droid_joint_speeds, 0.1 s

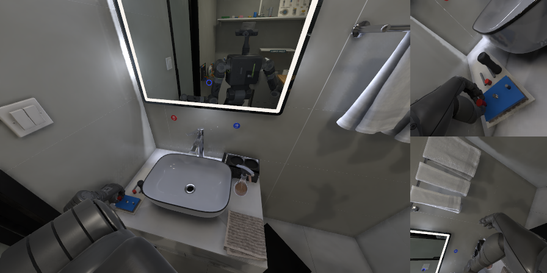R joints -6 32 45 120 93 -70 74, 384 -363 1127, 41 91 9, 85 -35 -39, 96, tips 15 -12 123, 21 106 124, 4 106 125, -13 107 122, -28 104 102. L joints -4 8 87 95 39 -76 -66, 113 646 753, 1 18 -98, -92 -38 -8, 9, tips 15 -36 124, 25 -59 125, 6 -59 125, -10 -42 56, -22 -42 51. Torso joints 333. Base. Head 35 36. Camera 67 51 1439, 65 47 -60, 58 -82 -1

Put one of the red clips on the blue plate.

[0.00, 0.00, 0.00, 0.00, 0.00, 0.00, 0.00, 0.00, 0.000, 0.000, 0.000, 0.000, 0.000, 0.000, 0.000, 0.000, 0.000, 0.000, 0.000, 0.000, 0.000, 0.000, 0.000, 0.02, -0.01, -0.02, -0.04, -0.02, 0.05, -0.02, 1.00, 0.000, 0.000, 0.000, 0.000, 0.000, 0.000, 0.000, 0.000, 0.000, 0.000, 0.000, 0.000, 0.000, 0.000, 0.000, 0.000, 0.000, 0.000, 0.00, 0.00, 0.00]
